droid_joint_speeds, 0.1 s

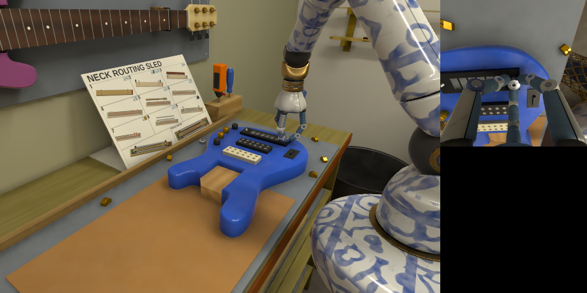R joints 2 33 -41 109 27 49 155, 419 -245 80, -1 0 -100, -85 53 1, 17, tips 0 -16 145, 13 9 146, -15 8 146. Torso joints 593. Base. Camera 139 558 459, 49 -75 -45, -83 -56 3

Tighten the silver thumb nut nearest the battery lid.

[0.00, 0.00, 0.00, 0.00, 0.00, 0.00, 0.00, 0.98, 0.000, -0.030, 0.010, 0.040, 0.030, 0.020, -0.049, 0.031, 0.030, 0.000, 0.000, 0.000, 0.00]
